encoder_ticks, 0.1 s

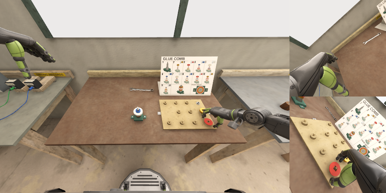R joints 69 89 -94 108 88 -29 -10, 411 -401 28, 2 0 -100, 90 44 1, 62, tips 15 9 124, 24 85 125, 6 85 125, -10 40 66, -21 39 60. L joints 106 75 -63 103 86 -97 27, 433 391 381, 0 0 -100, -100 0 0, 96, tips 15 12 123, 21 -106 124, 4 -106 125, -13 -107 122, -28 -104 102. Torso joints 454. Base. Head 0 46. Camera 102 0 562, 70 0 -72, 0 -100 0
2836,3064,980,3278,3051,1717,1930,62,15,9,124,24,85,125,6,85,125,-10,40,66,-21,39,60,3254,2896,1326,3220,3028,941,2356,96,15,12,123,21,-106,124,4,-106,125,-13,-107,122,-28,-104,102,454,0,0,2048,2049,2570

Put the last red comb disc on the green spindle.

2828,3060,975,3273,3047,1729,1930,62,15,8,124,24,86,125,6,85,125,-10,40,66,-21,39,60,3254,2897,1326,3221,3028,941,2356,96,15,12,123,21,-106,124,4,-106,125,-13,-107,122,-28,-104,102,454,0,0,2048,2049,2570
